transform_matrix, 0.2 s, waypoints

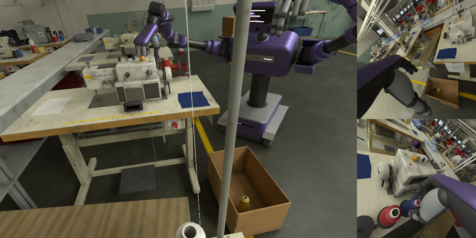R 996 -493 916, -8 1 -100, 99 -9 -8, 44, tips 26 45 218, 41 115 220, 11 116 219, -17 75 98, -39 73 89. L 738 231 1110, 3 -1 -100, -100 1 -3, 158, tips 27 11 218, 41 -171 220, 11 -175 219, -17 -70 115, -37 -68 105. Camera 1937 459 1270, -66 -53 -53, -59 80 -6
right matrix: 0.087 0.993 -0.083 0.996 0.996 -0.087 0.005 -0.493 -0.002 -0.083 -0.997 0.916; gripper: 0.044; thumb: 0.026 0.045 0.218; index: 0.041 0.115 0.220; middle: 0.011 0.116 0.219; ring: -0.017 0.075 0.098; little: -0.039 0.073 0.089
left matrix: -0.012 -0.999 0.029 0.738 -1.000 0.012 -0.012 0.231 0.011 -0.030 -1.000 1.110; gripper: 0.158; thumb: 0.027 0.011 0.218; index: 0.041 -0.171 0.220; middle: 0.011 -0.175 0.219; ring: -0.017 -0.070 0.115; little: -0.037 -0.068 0.105

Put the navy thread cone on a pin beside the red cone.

right matrix: 0.088 0.992 -0.087 0.996 0.996 -0.088 0.004 -0.493 -0.003 -0.087 -0.996 0.917; gripper: 0.048; thumb: 0.026 0.043 0.218; index: 0.041 0.118 0.220; middle: 0.011 0.119 0.219; ring: -0.018 0.076 0.097; little: -0.039 0.073 0.090
left matrix: -0.048 -0.997 0.067 0.760 -0.997 0.044 -0.066 0.236 0.063 -0.070 -0.996 1.064; gripper: 0.140; thumb: 0.027 0.000 0.218; index: 0.041 -0.160 0.220; middle: 0.011 -0.163 0.219; ring: -0.017 -0.070 0.116
